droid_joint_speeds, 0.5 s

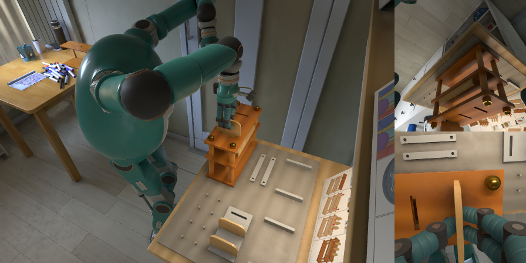R joints 121 80 -96 121 -68 86 -2, 370 -241 234, 2 -8 -100, -45 -89 6, 0, tips 0 -10 144, 12 7 146, -12 7 146. L joints 97 67 -61 133 -77 65 101, 328 33 250, 12 -48 -87, 98 20 3, 126, tips 0 75 145, 12 -74 146, -12 -74 147. Torso joints 482. Base. Camera 323 -867 753, -6 75 -66, 100 4 -5

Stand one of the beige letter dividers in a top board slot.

[-0.05, 0.00, 0.00, -0.05, 0.05, -0.02, -0.07, 1.00, 0.000, 0.000, 0.000, 0.000, 0.000, 0.000, 0.000, 0.000, 0.000, 0.00, 0.00, 0.00, 0.00, 0.00, 0.00, 0.00, 0.00, 0.000, 0.000, 0.000, 0.000, 0.000, 0.000, 0.000, 0.000, 0.000, 0.000, 0.000, 0.000, 0.000]
